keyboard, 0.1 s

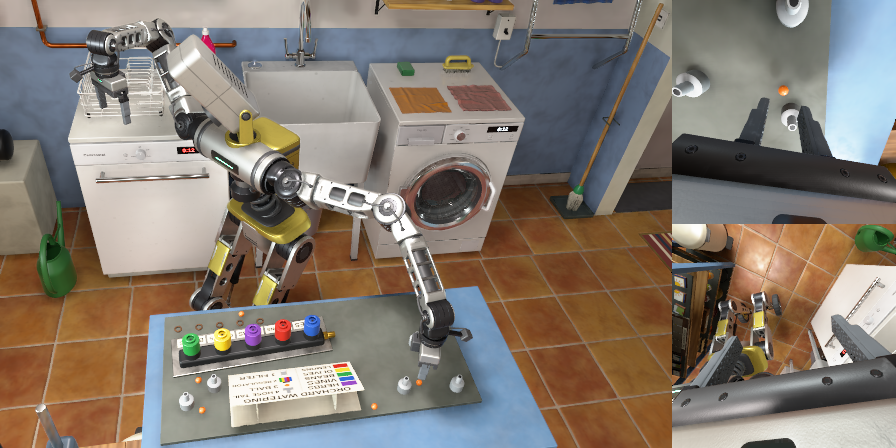R -575 898 1489, 0 100 0, -75 0 66, 110. L 323 1228 886, 0 100 0, -16 0 -99, 36. Base. Camera 1316, 5 65 76, 100 -8 0

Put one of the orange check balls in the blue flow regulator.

L> d1 f11 x4
